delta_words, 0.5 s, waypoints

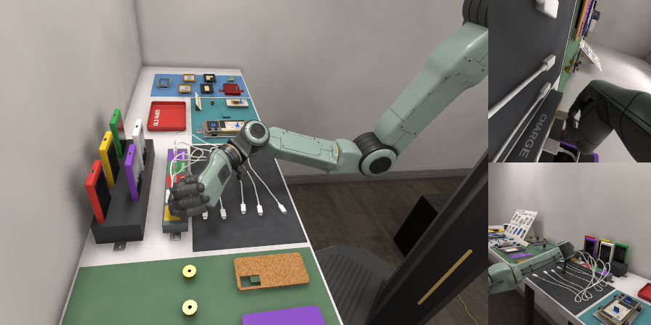R -131 472 439, -92 34 -18, 16 -8 -98, 0, tips 21 49 128, 26 61 129, 8 54 76, -14 52 67. Base. Camera 532, 5 61 79, 100 -9 0

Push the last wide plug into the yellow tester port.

R down 4 tipaway 0t506526482i506475481m500500500r500499500 B500500500
